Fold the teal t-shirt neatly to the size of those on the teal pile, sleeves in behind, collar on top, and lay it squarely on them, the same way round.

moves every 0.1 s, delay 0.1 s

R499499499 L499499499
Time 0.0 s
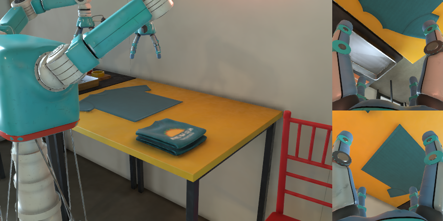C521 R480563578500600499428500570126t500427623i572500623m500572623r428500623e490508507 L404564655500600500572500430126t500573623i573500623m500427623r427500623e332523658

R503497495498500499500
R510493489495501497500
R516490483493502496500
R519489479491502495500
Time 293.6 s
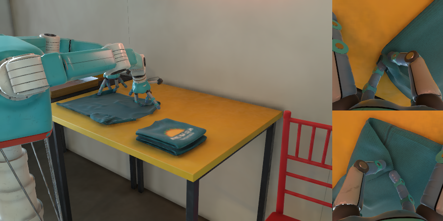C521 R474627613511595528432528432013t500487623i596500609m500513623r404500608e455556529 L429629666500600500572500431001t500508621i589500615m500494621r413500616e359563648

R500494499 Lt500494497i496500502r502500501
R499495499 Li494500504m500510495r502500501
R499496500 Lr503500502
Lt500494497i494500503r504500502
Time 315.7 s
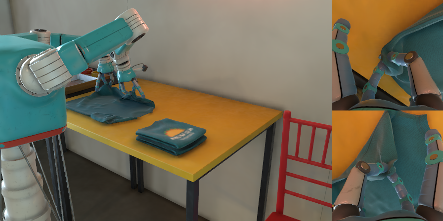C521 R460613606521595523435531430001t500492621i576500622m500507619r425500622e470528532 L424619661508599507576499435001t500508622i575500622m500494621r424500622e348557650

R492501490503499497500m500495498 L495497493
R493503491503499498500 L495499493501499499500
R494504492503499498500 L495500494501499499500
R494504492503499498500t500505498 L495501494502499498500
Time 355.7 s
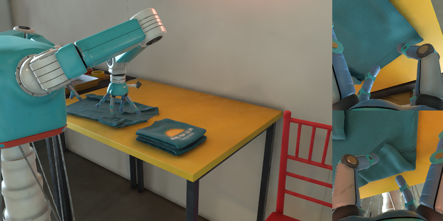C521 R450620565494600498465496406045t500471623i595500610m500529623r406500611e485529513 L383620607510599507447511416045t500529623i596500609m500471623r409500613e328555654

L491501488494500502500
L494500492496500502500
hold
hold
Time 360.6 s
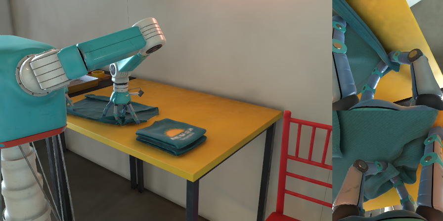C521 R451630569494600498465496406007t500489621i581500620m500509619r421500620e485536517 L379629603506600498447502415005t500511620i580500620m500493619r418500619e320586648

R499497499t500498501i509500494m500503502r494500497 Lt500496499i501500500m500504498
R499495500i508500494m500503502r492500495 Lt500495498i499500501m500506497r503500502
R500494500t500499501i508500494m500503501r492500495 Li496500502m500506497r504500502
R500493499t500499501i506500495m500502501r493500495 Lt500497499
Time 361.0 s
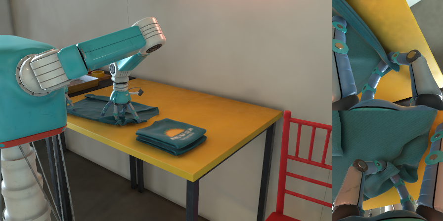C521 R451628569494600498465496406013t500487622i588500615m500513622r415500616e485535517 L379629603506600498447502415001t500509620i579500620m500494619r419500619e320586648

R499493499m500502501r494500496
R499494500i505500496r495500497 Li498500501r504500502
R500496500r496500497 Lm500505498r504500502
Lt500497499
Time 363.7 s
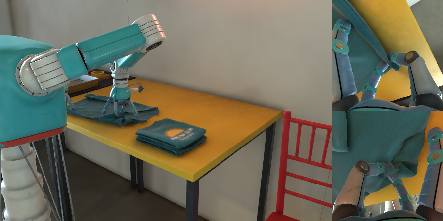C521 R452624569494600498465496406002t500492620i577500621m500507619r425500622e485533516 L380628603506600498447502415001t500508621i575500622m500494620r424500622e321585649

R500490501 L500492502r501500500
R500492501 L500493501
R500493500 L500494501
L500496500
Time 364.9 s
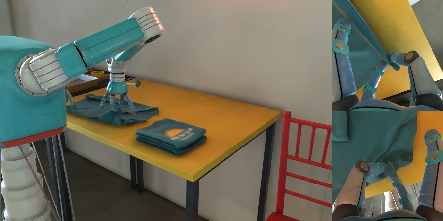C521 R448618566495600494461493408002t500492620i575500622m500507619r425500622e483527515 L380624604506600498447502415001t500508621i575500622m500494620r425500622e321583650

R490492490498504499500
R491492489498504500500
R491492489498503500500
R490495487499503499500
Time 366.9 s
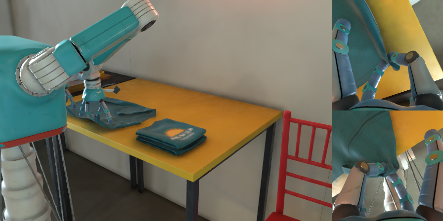C521 R431618545500600500447500415002t500492620i575500622m500507619r425500622e479518515 L380624604506600498447502415001t500508621i575500622m500494620r425500622e321583650

hold
hold
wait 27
R500498500
R501495504499501501500 L500497500499501501500
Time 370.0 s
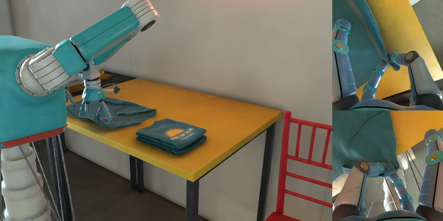C521 R431618545500600500447500415002t500492620i575500622m500507619r425500622e479518515 L380624604506600498447502415001t500508621i575500622m500494620r425500622e321583650

R503491509498502501500 L500496500498502503500
R504489511498502501500 L501495501498502503500
R503489511498502501500 L501495501498502503500
R503490511498502502500 L501495501499502503500
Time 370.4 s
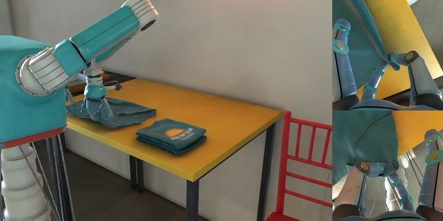C521 R433615548499600498445497416002t500492620i575500622m500507619r425500622e479518514 L380623604503600496446498416001t500508621i575500622m500494620r425500622e322582650

R503490511498502502500 L501495501499502503500
R504489511498502501500 L501495501498502503500e504494502
R503489511498502501500 L501495501498502503500e504491503
R503489511498502501500 L500495501498502503500e504489503
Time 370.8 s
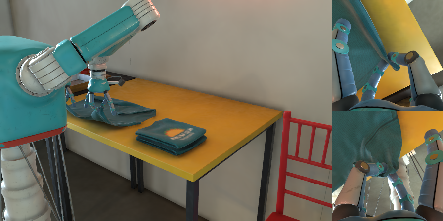C521 R435611553496600494443493418002t500492620i575500622m500507619r425500622e480517513 L381622605498600494443494418001t500508621i575500622m500494620r425500622e325579651

R504490511497502502500 L501495501498502503500e504489503
R506493512497501502500 L502495503496501503500e502492502
R508496513497500502500 L502496504495501503500
R509496514497500502500 L502496504495500503500
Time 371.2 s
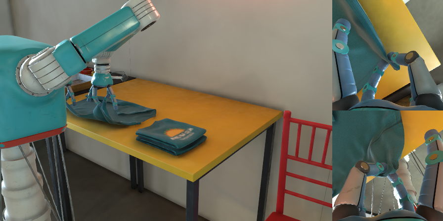C521 R437608558493599490441488420002t500492620i575500622m500507619r425500622e480519514 L382620606493599489442487420000t500508621i575500622m500494620r425500622e326576652

R510496514497500502500 L503495504494500503500
R510496514497500502500 L503496504494500504500
R509496514497500502500 L503496504495500504500
R509497514497500502500 L502496504495500504500
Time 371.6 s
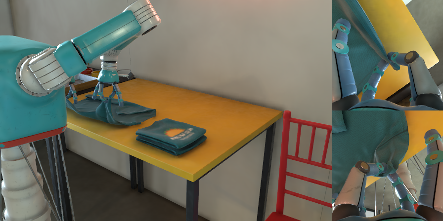C521 R442607564489598486442482421002t500492620i575500622m500507619r425500622e481522516 L383619608487597482443477421000t500508621i575500622m500494620r425500622e327576652

R510497514497500502500 L502496504494500503500
R510496515497500502500 L503496504494500503500
R509497514497500502500 L503496504495500504500e504492502
R509500514496500502500 L503497505494500504500e505491502
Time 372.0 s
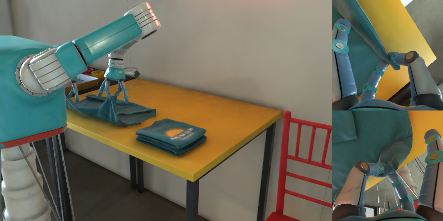C521 R446606570486597482442477421002t500492620i575500622m500507619r425500622e480525518 L384618609482595475444469423000t500508621i575500622m500495620r425500622e327576652

R510504514496500502500 L504499506493500504500e504494501
R509506514497500503500 L504501507493500504500
R510506514497500502500 L504501507493500505500
R510506514497500502500 L504501506493500505500
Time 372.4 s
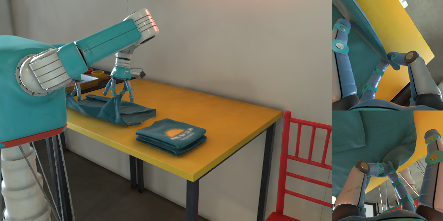C521 R451608576482595476444470423002t500492620i575500622m500507619r425500622e479532524 L386618612475590465447457427000t500508621i575500622m500495620r425500622e330573652

R509506514497500502500 L504500506493500504500m500507496e508497500
R509506514496500502500 L504500506493500504500e508494501
R510506513496500502500 L504500507494500505500e510496500
R508508512497500502500 L503502506494500505500e510499499
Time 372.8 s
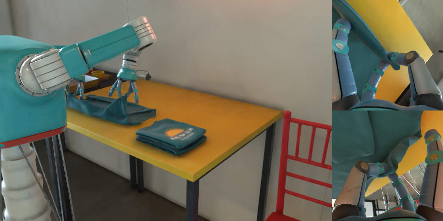C521 R455611582479593471445464425002t500492620i575500622m500507619r425500622e476539530 L388618615469584456450446432000t500508622i575500622m500495620r425500622e334572652

R507509510498500502500 L503503505494500504500e509498499
R506510509498500502500 L503504504495500503500e508499499
R506510510498500501500 L503504505495500503500e509499499
R506509509497500501500 L503504505495500503500e510499499
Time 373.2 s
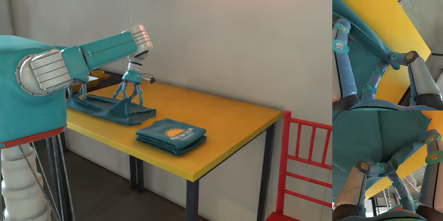C521 R458615587475591468446459426002t500492620i575500622m500507619r425500622e472545535 L390620617463578449454438437000t500509622i575500622m500495620r425500622e338572651

R506509508497500501500 L503504505495500503500e510498499
R504508507 L502504504496500503500e509500498
R502508504 L502503503497500502500e508501498
R502507503 L501504502497500502500e507502498
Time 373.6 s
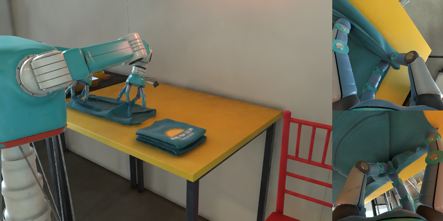C521 R461620590474590465447456427002t500492620i575500622m500507619r425500622e467551540 L391622619460572444457431441000t500509622i575500622m500495620r425500622e341571650

R502506502 L501503502498500502500e506501499
R501503502 L501502501499500501500
hold
hold
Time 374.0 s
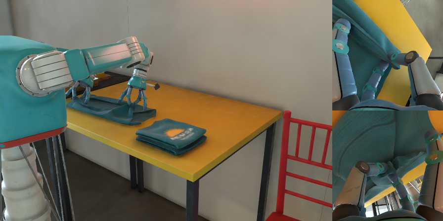C521 R462622591474590465447456427002t500492620i575500622m500507619r425500622e466554541 L392624620458570442459429443000t500509622i575500622m500495620r425500622e343572650

hold
hold
hold
hold
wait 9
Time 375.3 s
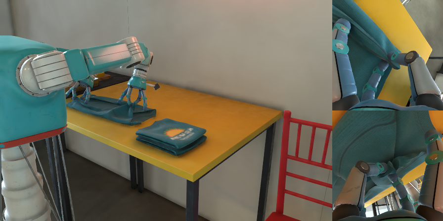C521 R462622591474590465447457427002t500492620i575500622m500507619r425500622e466554541 L392624620458570442459429443000t500509622i575500622m500495620r425500622e343572650

hold
hold
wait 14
R501499500501500500500
R502499502 L500499501
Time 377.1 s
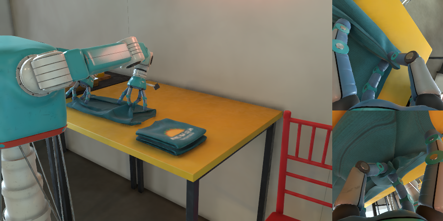C521 R462622591475590465447457427002t500492620i575500622m500507619r425500622e466554541 L392624620458570442459429443000t500509622i575500622m500495620r425500622e343572650

R503500503502500499500 L500499502
R503500504502500498500 L500499502e503496500
R504499504503500498500 L500499502e503492501
R503500504503500498500 L500500502e503493501
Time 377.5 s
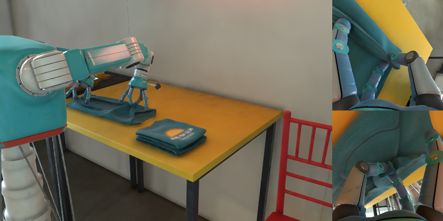C521 R463623593476592468446460426002t500492620i575500622m500507619r425500622e465554541 L392624621458570442459429443000t500509622i575500622m500495620r425500622e344570650

R503500504 L500500501
R502499503501500499500 L500499501
R501499501
hold
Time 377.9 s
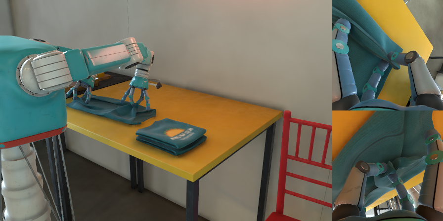C521 R465623595478593470445462425002t500492620i575500622m500507619r425500622e465554542 L392624622458570442459429443000t500509622i575500622m500495620r425500622e344569650

hold
hold
R500498500501500499500 L500498500
R500497500502500499500t500499500i505500498m500500499r495500498 L501497501t500499499i505500498m500501499r495500498
R500497500503500499500t500490502i512500494m500510502r488500494 L501497501t500509501i511500494m500489502r489500494
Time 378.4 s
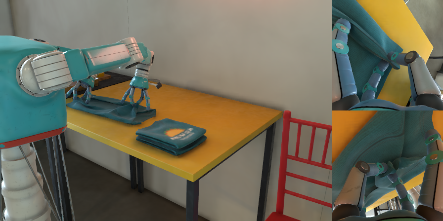C521 R465623595479593471445464425002t500492620i576500622m500507619r423500622e465554541 L393624622458570442459429443001t500509622i576500621m500495620r424500621e344569650

R500497501503500498500t500483503i516500490m500518504r485500491 L501497501501500499500t500517501i515500491m500480503r485500491
R500497501t500484503i513500491m500518504r488500492 L501497501t500517501i514500491m500480503r486500491
R500497500502501499500t500490501 L500497501501500499500i510500493r490500493
R501497500502500499500i506500496 L500497501i507500494r493500495
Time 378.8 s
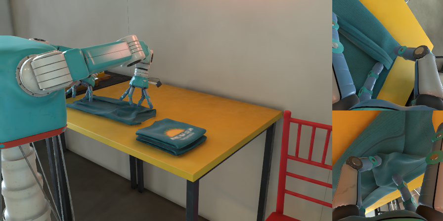C521 R465623595481595474444467424036t500474623i590500614m500524623r409500613e467552540 L393624623459571443458430443036t500526623i592500612m500476623r408500612e344569650

R501497500502500498500r497500497 L501497501501500499500r495500496
R499497501502500498500i503500497r497500497 L501497502
R500497501503500499500i504500496r497500497 L500497501501500500500r499500499
R501497500503500499500i503500497 L500497501501500500500i501500500
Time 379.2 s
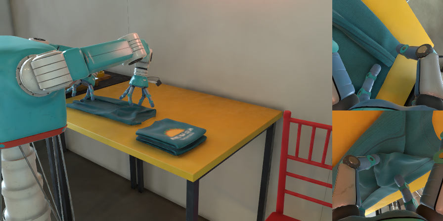C521 R466622596483596477444471423040t500473623i594500610m500526623r408500613e468550539 L394623623459572444457431442040t500527623i596500608m500473623r404500608e345568650

R501497500502500498500 L501497501501500499500
R500498500502500498500 L501497501501500499500
R499497500502500499500 L500496501502500499500
R501493499503500498500 L501494502503500498500
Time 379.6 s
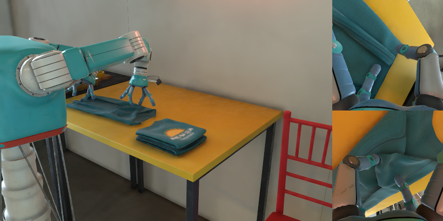C521 R466622596485597480443475422040t500473623i596500608m500526623r408500613e470548538 L394622624460573445457432441040t500527623i596500608m500473623r404500608e344567650

R502489498505500497500 L502491502504500497500
R503488497506500496500 L502489502505500496500
R503488496506500496500 L502489502506500496500
R503487496506500496500 L502490503506500496500
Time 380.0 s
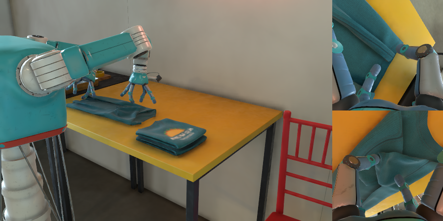C521 R468618596490599487442484420040t500473623i596500608m500526623r408500613e473542533 L395619625464579450453439436040t500527623i596500609m500473623r404500608e343564651

R502487496505500496500 L502490503506500497500
R502488496505500496500 L502489502506500496500
R502489497505500497500 L502490502505500496500
R501492498503500498500 L501493501503500498500
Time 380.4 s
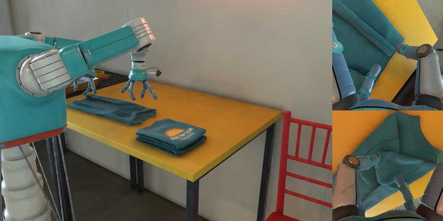C521 R469613594496600495441493419040t500473623i596500608m500526623r408500613e476536529 L397615627469585457450447432040t500527623i596500609m500473623r404500608e341560652

hold
hold
hold
R493499507503500499500 L499498496506500496500
R487500514505500498500e490497510 L498498494511500492500
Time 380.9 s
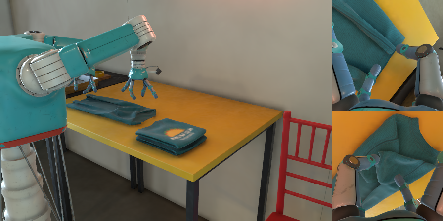C521 R469612595497600496441495419040t500473623i596500608m500526623r408500613e476535529 L397615627470586459449449431040t500527623i596500609m500473623r404500608e340559652

R483500517505500497500 L497498494513500491500
R483501518505500496500 L497499494514500491500
R485502517505500496500 L498499493514500491500
R485501517505500497500 L498498493514500491500
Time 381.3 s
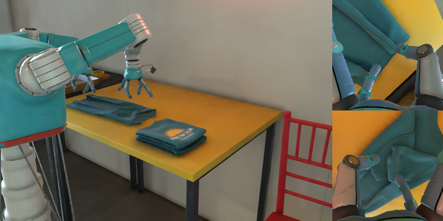C521 R463613603502600503441504419040t500473623i596500608m500526623r408500613e470534534 L396615625483596476443471423040t500527623i596500609m500473623r404500608e334555653

R484500517505500497500 L497499493513500491500
R484500518505500497500 L497499494513500491500
R484501518505501497500 L497499494514500491500
R484501517505500497500 L498499494514500491500
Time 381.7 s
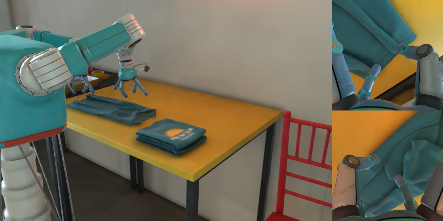C521 R457614611507599510441512420040t500473623i596500608m500526623r408500613e464535539 L396615623497600495441494420040t500527623i596500609m500473623r404500608e331553654

R485500517505500496500 L498499493514500491500
R485500517506500496500 L498499493513500491500
R484501517506500496500 L497499493513500491500
R484501517505500497500 L497499493514500491500
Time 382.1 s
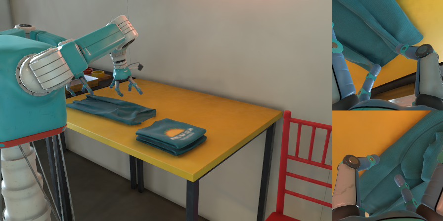C521 R451615619513598517442521421040t500473623i596500608m500526623r408500613e458537544 L395615621511598515442518421040t500527623i596500609m500473623r404500608e330553654

R485501518505500497500 L498499493514500491500
R486502516505500497500 L498500494513500491500
R491504510 L498504496
R496507503 L499507498503500498500e505504499
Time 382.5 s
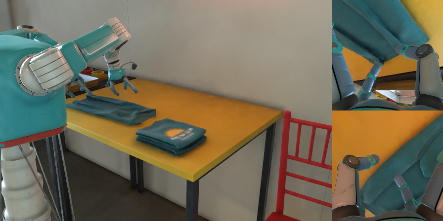C521 R445616627517596524444529423040t500473623i596500608m500526623r408500613e451540548 L394616619524592532446540426040t500527623i596500609m500473623r404500608e333555654

R500509500 L500508500
R500509499 L501508500
R499508499 L500509500
R499508499 L499509500
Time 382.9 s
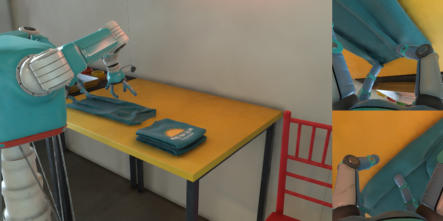C521 R445620627517596524444529423040t500473623i596500608m500526623r408500613e451542548 L395620619525591533446541427040t500527623i596500609m500473623r404500608e334557653

R500508499 L499508500
R500508500 L500508500
R500508500 L502505502
R499507499 L503502504
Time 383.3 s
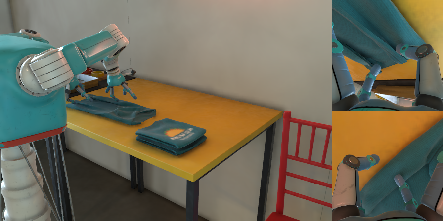C521 R445625627517596524444529423040t500473623i596500608m500526623r408500613e450545549 L395624619524591533446541427040t500527623i596500609m500473623r404500608e334560653

R499504499 L503500505
R499501499 L503500506
R498499498 L503500507
R497499496 L504499507
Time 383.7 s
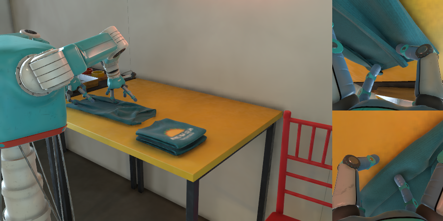C521 R445627627517596524444529423040t500473623i596500608m500526623r408500613e450546549 L397625621525591533446541427040t500527623i596500609m500473623r404500608e333559653

R497498495 L504498507
R498498495 L504498508
R498498495 L504499508
R498498496 L504499508
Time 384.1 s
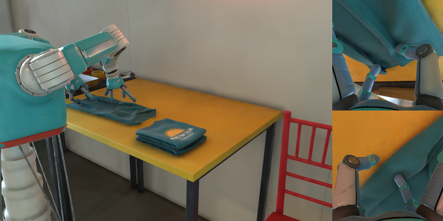C521 R444627625517596524444529423040t500473623i596500608m500526623r408500613e451545549 L398625624525591533446541427040t500527623i596500609m500473623r404500608e332559654

R497498496 L504499508
R497498495 L504499508
R497499495 L504498508
R497499495 L504498508
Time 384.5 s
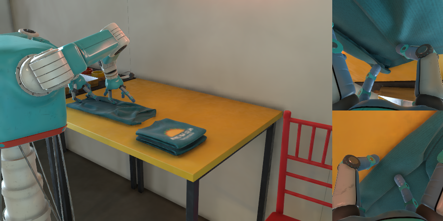C521 R443626624517596524444529423040t500473623i596500608m500526623r408500613e452543548 L401625628525591533446541426040t500527623i596500609m500473623r404500608e332558654

R497499495 L504499508
R497498496 L504498508
R498493497 L503494505
R499488498 L502490503
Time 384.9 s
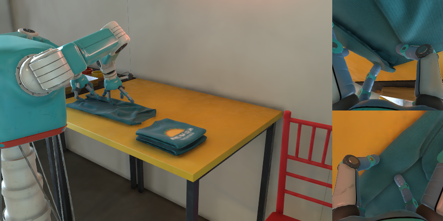C521 R442627622517596524444529423040t500473623i596500608m500526623r408500613e452542548 L403625632525591533446541427040t500527623i596500609m500473623r404500608e332558654

R500486499 L501488501
R499486500 L501488501500500500500
R499486500 L501488502
R499487499 L501488502
